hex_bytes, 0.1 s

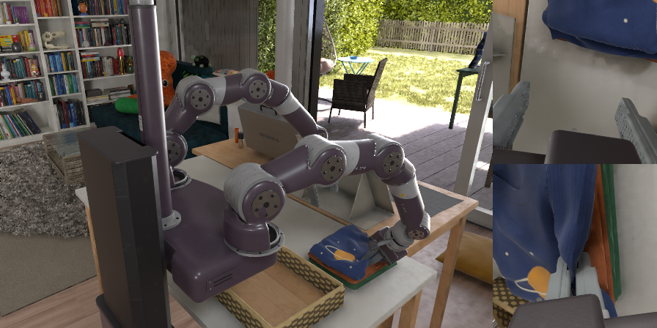R 373 737 1026, -34 82 45, 50 57 -66, 9. L 263 611 1217, 22 97 8, -72 22 -66, 93. Base. Camera 1602, 0 38 93, 100 0 0

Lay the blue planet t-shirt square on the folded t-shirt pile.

80181981681C804808F4180080080080080080003D800800800
